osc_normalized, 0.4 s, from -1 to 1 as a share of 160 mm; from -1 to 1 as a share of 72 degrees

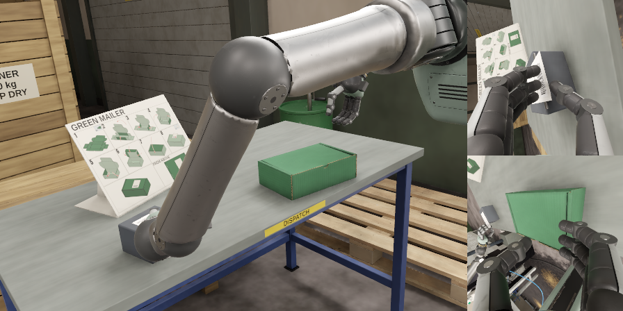R 567 -135 182, 6 64 -77, -7 -76 -64, 39, tips 0 -29 145, 23 28 147, 0 27 147, -23 28 146. L 452 550 79, 78 -45 -42, -37 20 -91, 11, tips 0 16 145, 23 -16 146, 0 -13 146, -23 -16 146. Base. Camera -347 906 541, 78 -54 -33, -59 -80 -8

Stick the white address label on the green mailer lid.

[0.000, 0.000, 0.000, 0.000, 0.000, 0.000, 0.38, 0.000, 0.000, 0.000, 0.000, 0.000, 0.000, 0.000, 0.000, 0.000, 0.000, 0.000, 0.000, 0.000, 0.000, 0.000, 0.000, 0.000, 0.000, 1.00, 0.000, -0.034, 0.000, 0.000, 0.035, 0.000, 0.000, 0.032, 0.001, 0.000, 0.028, 0.000, 0.000, 0.000, 0.000]
